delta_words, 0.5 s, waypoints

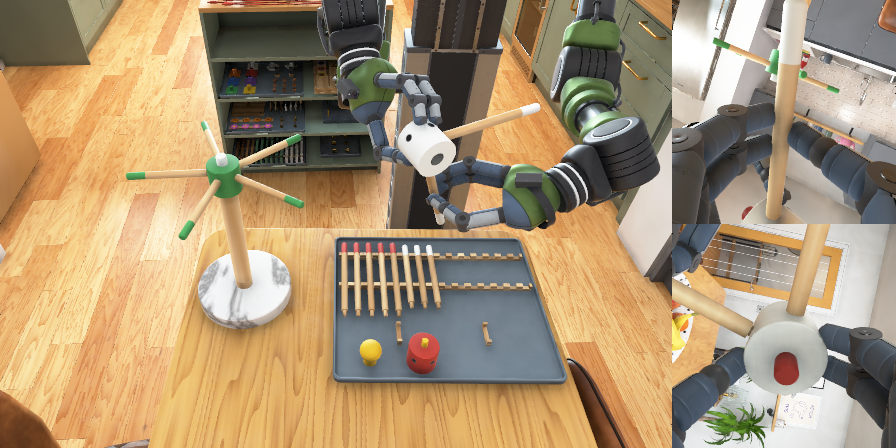R 100 368 540, 44 5 -90, 27 -96 8, 42, tips 0 -30 144, 12 29 146, -12 29 146. L 142 463 542, -93 22 30, -24 28 -93, 5, tips 0 10 143, 12 -12 146, -12 -12 146. Base. Camera 1762, 0 69 72, 100 0 0

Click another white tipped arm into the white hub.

R right 3 down 9 away 2 tipaway 0 close 15t500529489i500474491m500474491 L left 3 up 12 near 2 tipaway 0 close 5t500476486i500522489m500525487 B500500500
